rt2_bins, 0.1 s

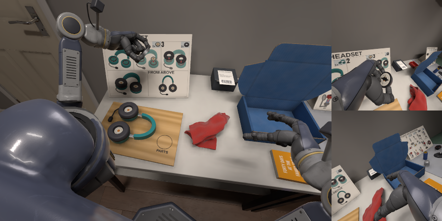R 441 -39 983, 28 77 -58, 94 -34 0, 96, tips 15 -12 123, 23 104 125, 6 106 126, -10 40 66, -21 40 59. L 464 386 1041, 22 -76 -61, -96 -28 0, 20, tips 17 -23 106, 17 -72 107, 6 -45 63, -10 -43 56, -22 -42 51. Base. Camera 93 46 1341, 52 36 -77, 57 -82 0

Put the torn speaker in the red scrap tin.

0 128 128 128 128 128 128 0 128 128 128 128 128 128 128 128 128 128 128 128 128 128 128 128 128 128 128 128 128 242 128 128 128 128 128 128 128 128 128 128 128 128 128 128 128 143 134 116
